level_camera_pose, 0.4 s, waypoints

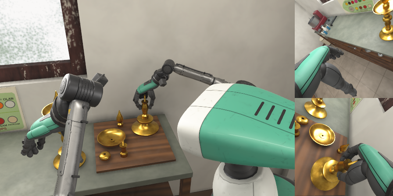R -15 648 1050, 2 100 0, -99 2 10, 29, tips 15 26 124, 23 70 125, 6 71 125, -9 40 65, -21 39 58. L -219 430 488, 0 100 0, 94 0 -35, 96, tips 15 12 123, 21 -106 124, 4 -106 125, -13 -107 122, -28 -104 102. Base. Camera 1568, 0 50 87, 100 1 0
R496662512502600500401502510029t500500500i500500500m500500500r500500500l500500500 L445607372500600500594500465096t500500500i500500500m500500500r500500500l500500500 B500500500

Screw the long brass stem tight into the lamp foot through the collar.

R496662513501600500448501586014t502515496i499493499m499491497r500500495l501501496 L445608372500600500594500465096
